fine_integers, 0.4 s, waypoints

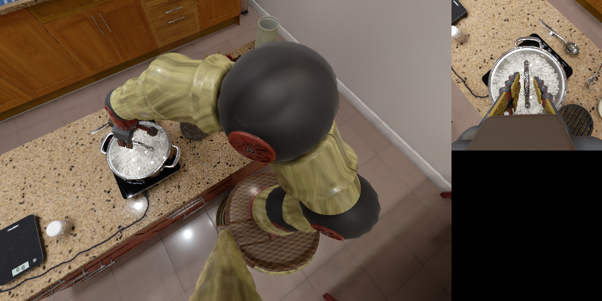R 371 513 224, 13 42 -90, 95 -30 0, 32. Base. Camera 30 188 852, 36 -6 -93, -15 -99 0
37134,51327,22431,-22777,-16760,-5182,3193,0,0,0

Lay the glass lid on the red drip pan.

37081,51327,20583,-22783,-16761,-5160,0,5,2,-1
